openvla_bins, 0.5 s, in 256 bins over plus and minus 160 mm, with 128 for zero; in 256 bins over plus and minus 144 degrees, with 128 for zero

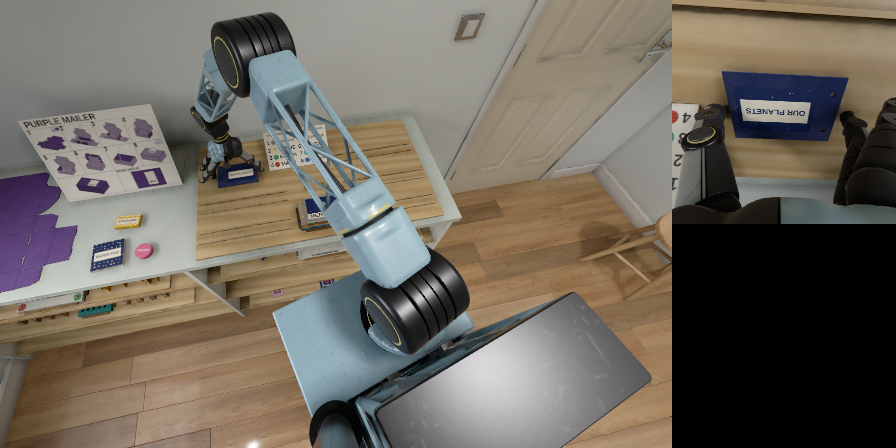R -390 -207 1144, 0 48 88, -98 18 -10, 152, tips 0 -93 176, 30 125 157, 0 91 178, -30 124 157. Camera 939, 0 -49 -87

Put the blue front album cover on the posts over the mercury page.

128 131 134 128 128 128 255 128 131 128 128 128 128 128 126 128 128 128 128
